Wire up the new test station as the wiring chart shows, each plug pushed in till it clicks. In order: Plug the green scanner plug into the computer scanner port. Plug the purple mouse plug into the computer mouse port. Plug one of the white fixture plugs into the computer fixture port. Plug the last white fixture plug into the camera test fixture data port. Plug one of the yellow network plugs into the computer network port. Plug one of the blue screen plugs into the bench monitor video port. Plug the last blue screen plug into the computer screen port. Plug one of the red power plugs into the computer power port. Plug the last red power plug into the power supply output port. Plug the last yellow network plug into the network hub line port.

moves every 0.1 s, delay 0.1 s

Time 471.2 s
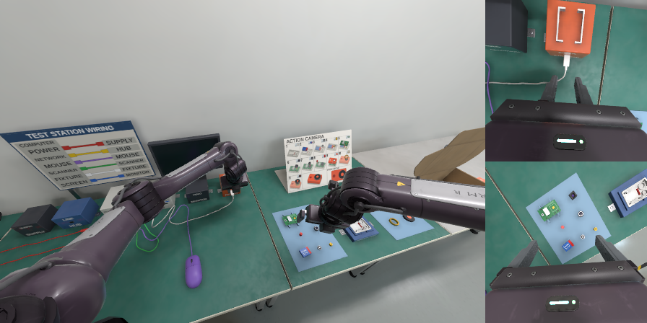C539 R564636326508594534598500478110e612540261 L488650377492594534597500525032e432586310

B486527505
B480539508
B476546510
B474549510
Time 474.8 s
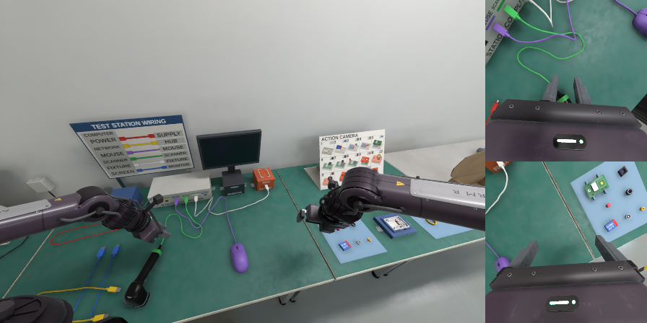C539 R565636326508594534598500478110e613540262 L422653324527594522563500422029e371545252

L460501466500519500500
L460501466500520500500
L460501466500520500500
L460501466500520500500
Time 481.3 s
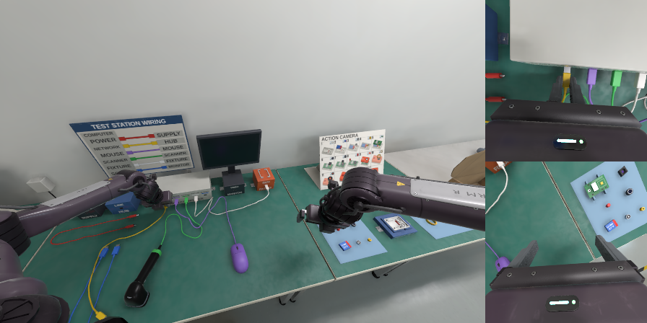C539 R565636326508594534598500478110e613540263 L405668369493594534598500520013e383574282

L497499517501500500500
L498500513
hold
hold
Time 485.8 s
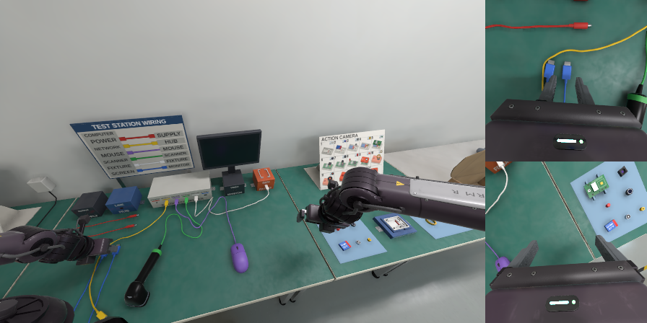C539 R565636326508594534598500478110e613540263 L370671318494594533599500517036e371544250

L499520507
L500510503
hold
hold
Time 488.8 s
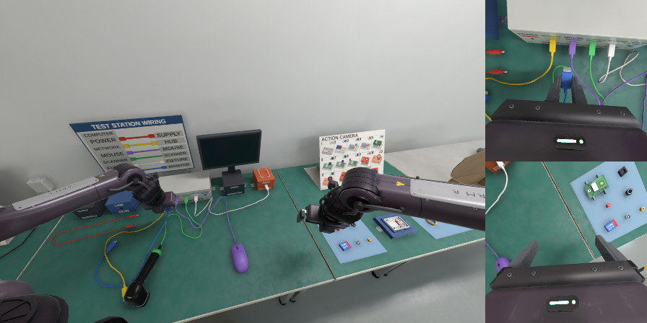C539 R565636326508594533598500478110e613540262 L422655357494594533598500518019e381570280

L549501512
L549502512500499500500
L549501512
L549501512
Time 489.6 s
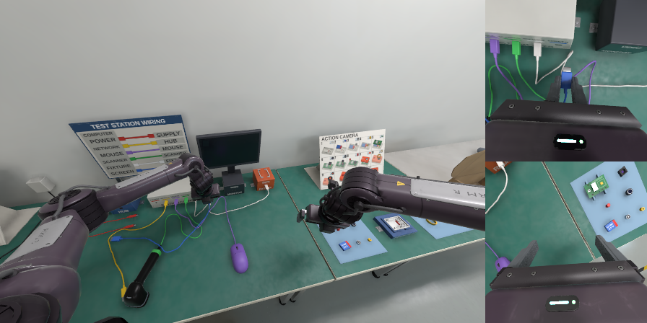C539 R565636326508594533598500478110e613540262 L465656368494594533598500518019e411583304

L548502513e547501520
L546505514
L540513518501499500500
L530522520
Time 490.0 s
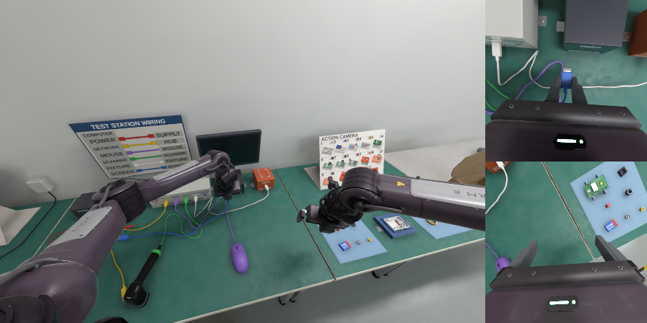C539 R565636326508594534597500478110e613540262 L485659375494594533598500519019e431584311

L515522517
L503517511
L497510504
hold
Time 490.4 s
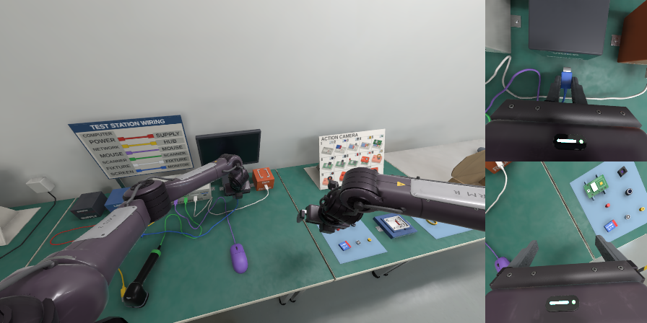C539 R564636326508594533598500478110e613540261 L491668381493594533598500520019e439586311

hold
hold
hold
hold
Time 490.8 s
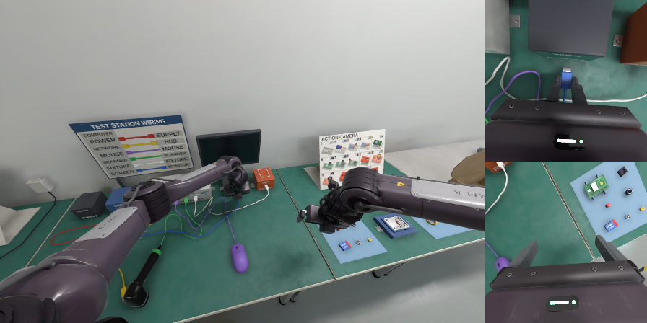C539 R565636326508594534598500478110e613540262 L491668382493594533598500519019e438586311

hold
L499499499
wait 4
L497498503
L495498506501500500500
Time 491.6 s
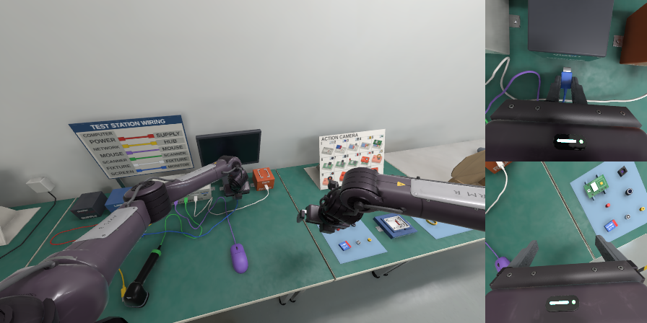C539 R564636326508594534598500478110e613540262 L491668382493594533598500519019e439585311

L496499508
L496500508
L497499507
L498499506
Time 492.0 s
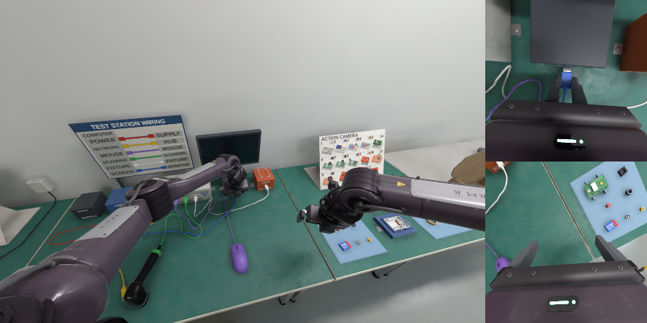C539 R565636326508594534598500478110e613540262 L489668386494594534598500519019e440585312

L497498509
L496498513
hold
L497498508
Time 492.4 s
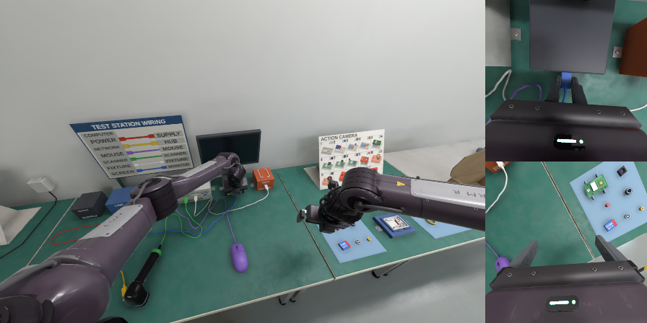C539 R565636326508594534598500478110e613540263 L489668389494594532598500519019e443584313

hold
hold
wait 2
L498499502
L499499497
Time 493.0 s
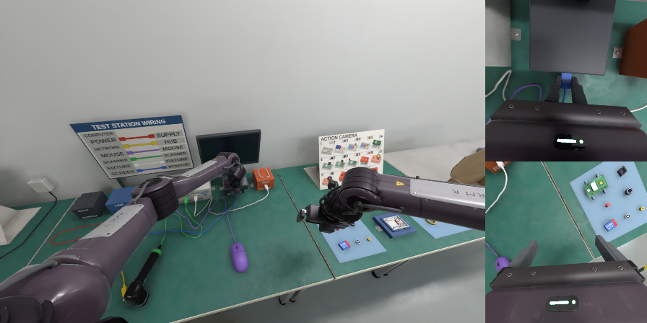C539 R565636326508594534598500478110e613540263 L489668389493594532598500519019e443584313

L499498496
hold
hold
L499498497500500500517
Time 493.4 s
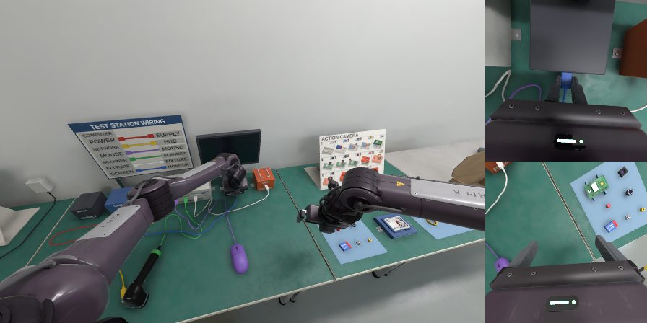C539 R565636325508594533598500478110e613540261 L489668387494594534598500519019e441585311

hold
hold
hold
hold
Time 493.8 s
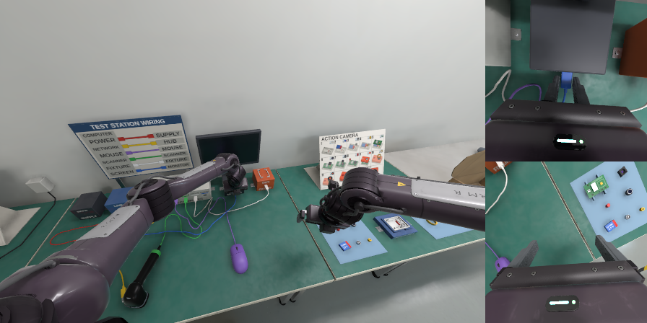C539 R564636325508594534598500478110e613540261 L489668387494594534598500519036e441585312

hold
hold
hold
hold
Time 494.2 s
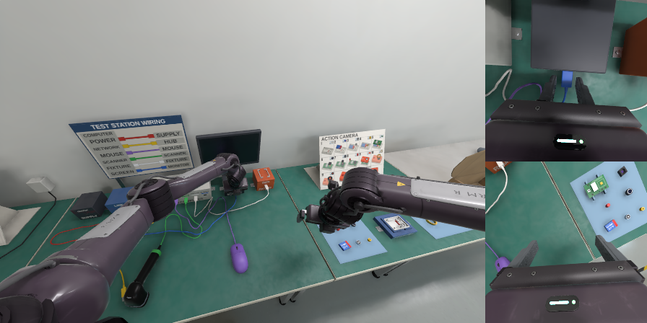C539 R565636326508594533598500478110e613540261 L489668387494594534598500519036e441585312

L498489491
L495478484
L489470477500503500500e472491500
L482466472500507500500
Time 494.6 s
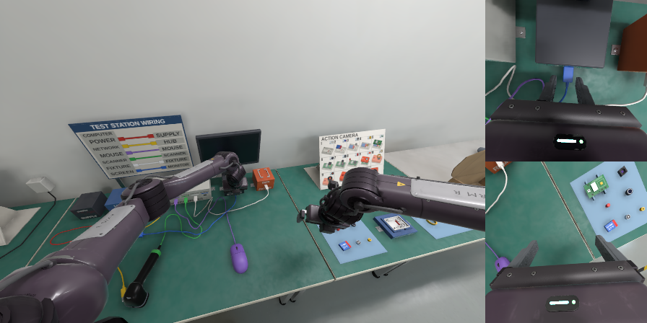C539 R564636326508594534598500478110e613540261 L488662383494594534598500519036e432583311

L474467470500509500500
L467473471499510500500
L461478473499511500500e452486484
L458481475499511500500e452481481
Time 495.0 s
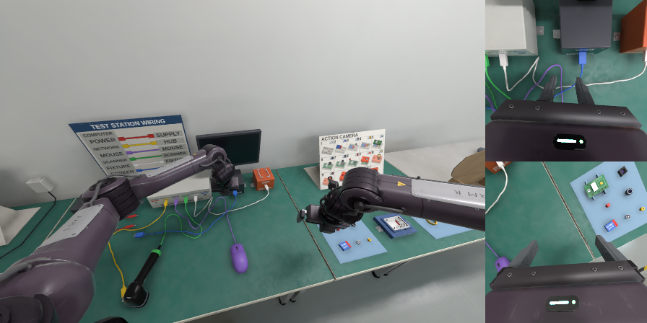C539 R565636326508594534598500478110e613540262 L476649371499594535600499505036e411578306

L457483475499511500500e456482477
L458484475499511500500
L458483475500511500500
L458483475500511500500
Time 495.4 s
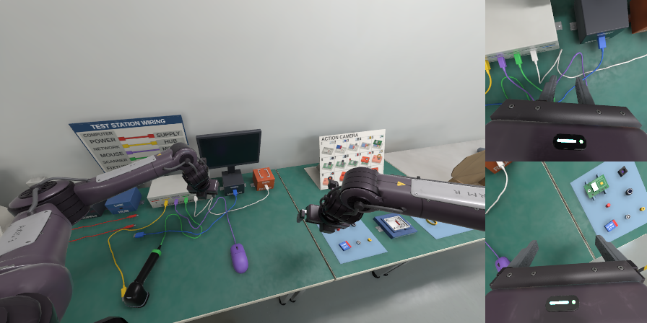C539 R565636326508594533598500478110e613540262 L458641361505594535599499488036e391571293

L463485478499508500500
L470488482499505500500
L484493490
hold
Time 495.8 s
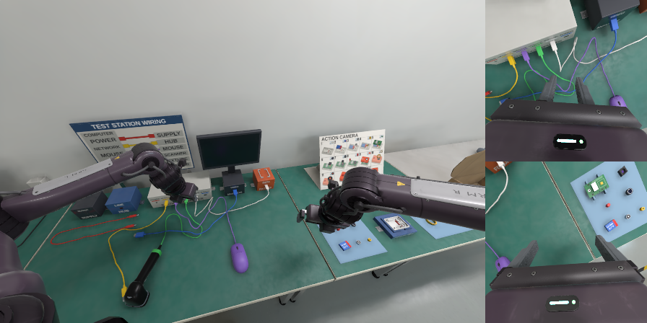C539 R565636326508594534598500478110e614540262 L443635353508594534597499478036e381565282

L501499499500500501500
hold
hold
B500501501
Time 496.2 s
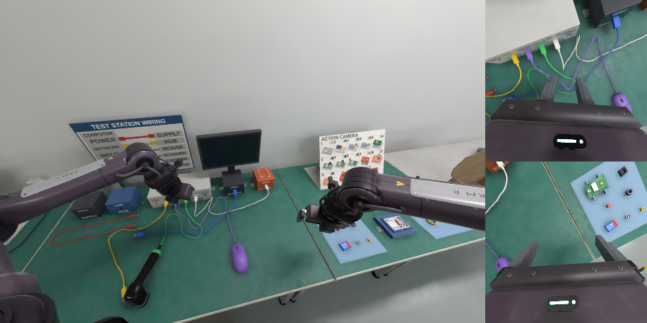C539 R565636326508594533598500478110e613540262 L443635352508594533597500477036e381565281

B500506505
B501515513
B501525523
B501535533
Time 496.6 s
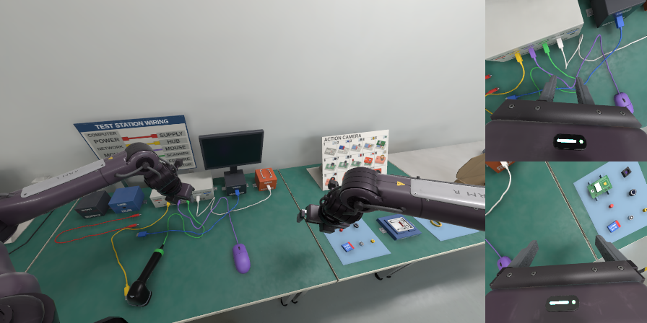C539 R564636326507594534598500478110e609540264 L442635353507594534597501477036e377565281

B500543540
B500550546
B500554550
B500556551
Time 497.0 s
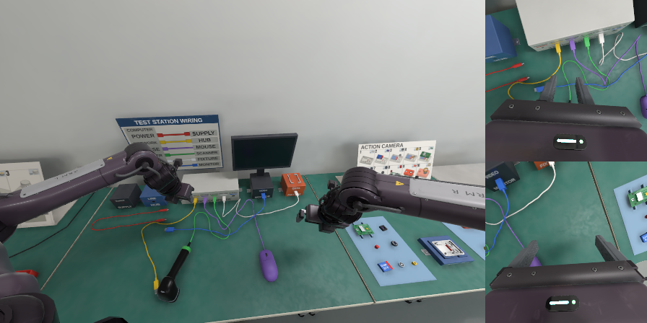C539 R564636326508594533598500478110e609540265 L442635352508594533597500478036e376565280

B500556552
L501499499 B500555551
B500551547
B500545541
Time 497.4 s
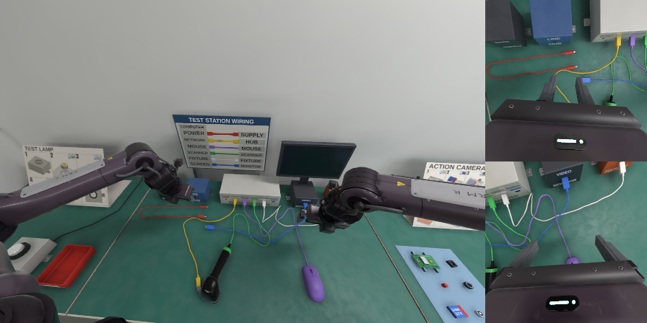C539 R565636326508594533598500478110e610540264 L443635352508594533597500477036e378565280

B500538535
B500529527
B500519518
B500509508
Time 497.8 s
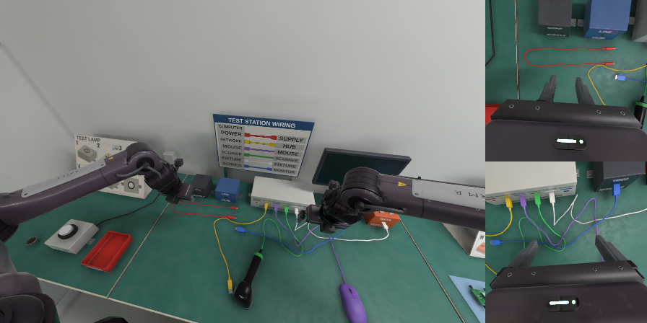C539 R566636326508594533597499478110e615540262 L444636352508594533597500477036e382565281

hold
hold
hold
hold
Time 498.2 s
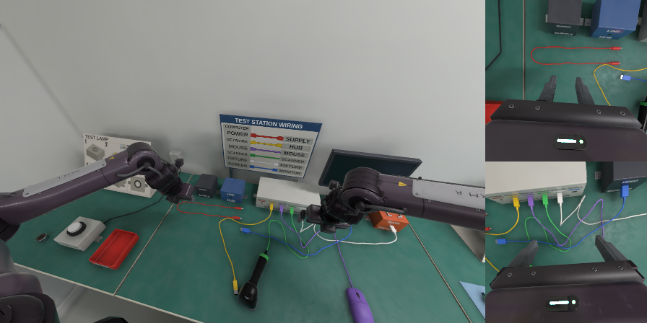C539 R565636326508594533597500478110e613540262 L443635353508594534597500477036e381565282

hold
hold
hold
hold
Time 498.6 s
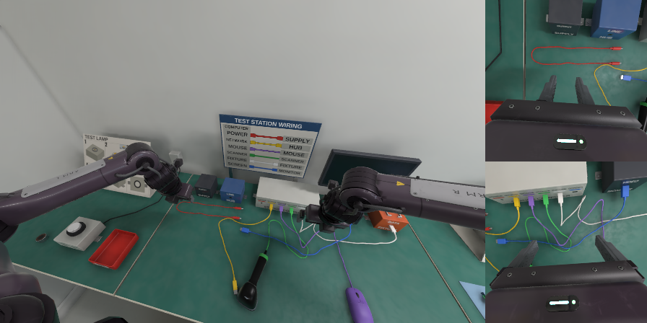C539 R565636326508594533598500478110e614540262 L443636352508594533597500477036e382565282

R494502500500495500460
R485505502500488500460
R476507504500482500460
R471509506500479500500
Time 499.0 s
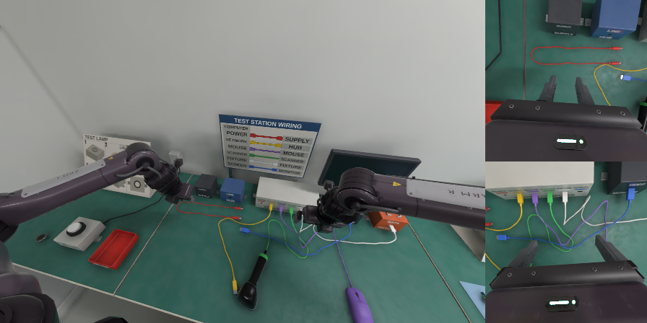C539 R560638327504594534599499490110e611541265 L443635353508594533597500477036e381565282

R469510506501477500500e489504514
R469510505501476501460e487502514
R470509506500477501460
R470510506500477500466
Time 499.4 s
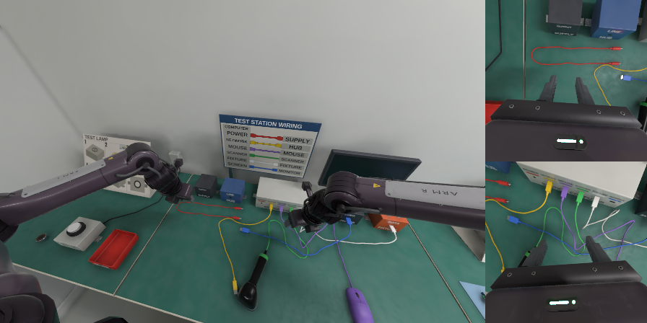C539 R547642330492594533597500525070e606542270 L443635352508594533597500477036e381565282

R469510505500477500500
R469510505500477501500
R470510506500476501500
R470510506501476500500e478505517
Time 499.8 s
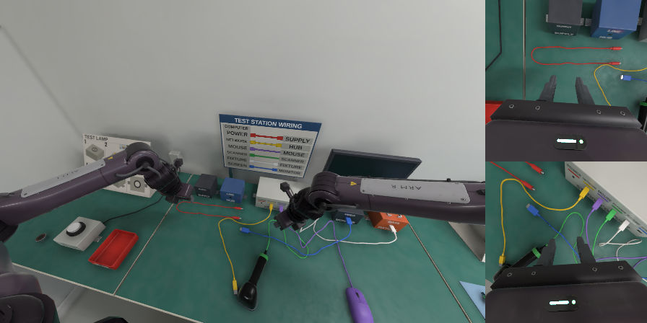C539 R533647333481594528582500557036e599545277 L443635352508594533597500477036e381565281

R470510505501477500500e476504517
R470510505500477500500e475504516
R471511506500477500500e472506516
R472514505500477500500e472510515
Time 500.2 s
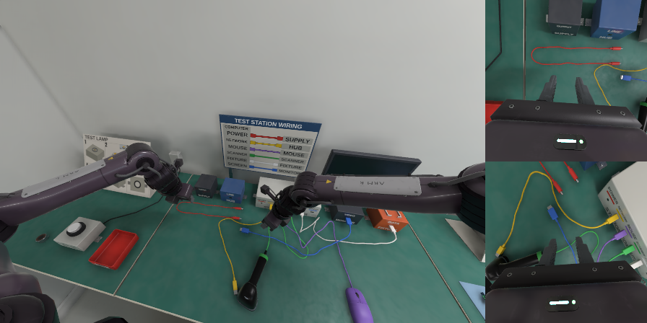C539 R519652336472594519557500582036e588547284 L443636352508594533597500477036e381565281

R474518504500477501500e471513514
R478521504500479501500e471515512
R485521503501487500500e476515509
R491518501501495500500
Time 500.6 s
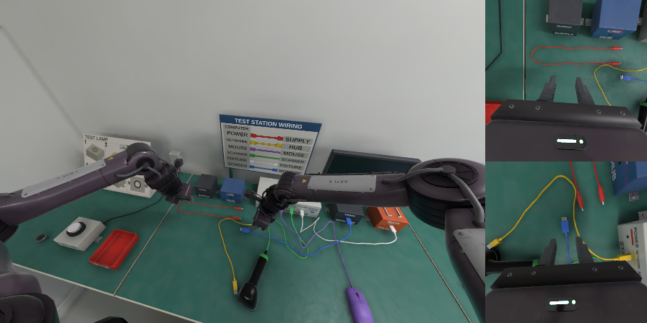C539 R508660339467594509527500596036e577552289 L443635352508594533597500477036e382565281

R497510500
hold
hold
hold
